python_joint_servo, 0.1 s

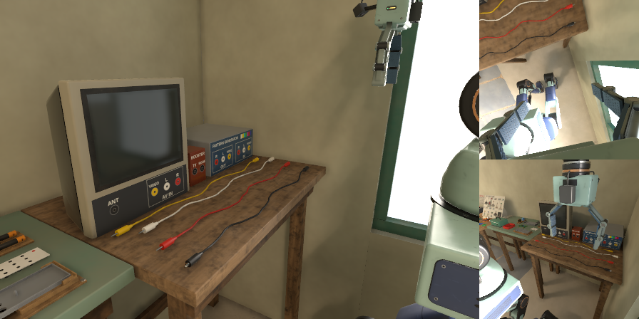R joints 20 -10 -28 117 -5 72 -46, 233 -253 287, 0 0 -100, 0 -100 0, 138. Torso joints 268. Camera 106 510 318, 55 -78 -29, -82 -57 0
arm.servo_j([0.350, -0.168, -0.483, 2.035, -0.081, 1.256, -0.803])
arm.gripper.move(0.138)
torso.move(0.268)

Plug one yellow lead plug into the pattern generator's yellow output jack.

arm.servo_j([0.347, -0.174, -0.483, 2.020, -0.084, 1.276, -0.799])
torso.move(0.243)
